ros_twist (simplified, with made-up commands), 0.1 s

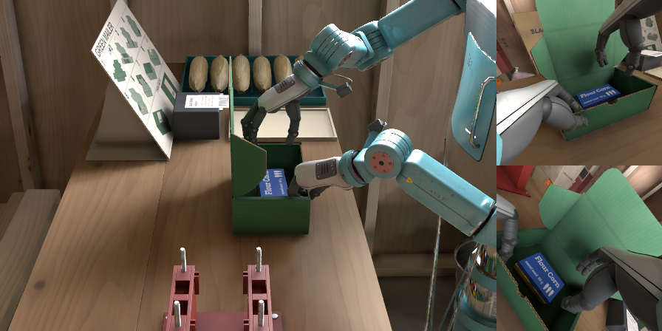R 508 -47 122, 10 -6 -99, 96 26 8, 61, tips 15 9 125, 21 85 126, 4 85 125. L 442 68 64, 9 -54 -84, -100 -5 -8, 0, tips 13 -41 124, 17 -53 125, 3 -53 125. Base. Camera 565 1239 772, -1 -88 -48, -100 1 0

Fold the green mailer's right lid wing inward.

right_twist: {linear: {x: 0.016, y: -0.074, z: 0.013}, angular: {x: -0.24, y: -0.27, z: 0.65}}
right_gripper: {position: 0.058}
right_thumb: {thumb_x: 0.001, thumb_y: -0.013, thumb_z: 0.000}
right_index: {index_x: 0.000, index_y: 0.000, index_z: 0.000}
right_middle: {middle_x: 0.000, middle_y: 0.000, middle_z: 0.000}
left_twist: {linear: {x: 0.000, y: 0.000, z: 0.000}, angular: {x: 0.00, y: 0.00, z: 0.00}}
left_gripper: {position: 0.000}
left_thumb: {thumb_x: 0.000, thumb_y: 0.000, thumb_z: 0.000}
left_index: {index_x: 0.000, index_y: 0.000, index_z: 0.000}
left_middle: {middle_x: 0.000, middle_y: 0.000, middle_z: 0.000}
cmd_vel: {linear: {x: 0.000, y: 0.000}, angular: {z: 0.00}}
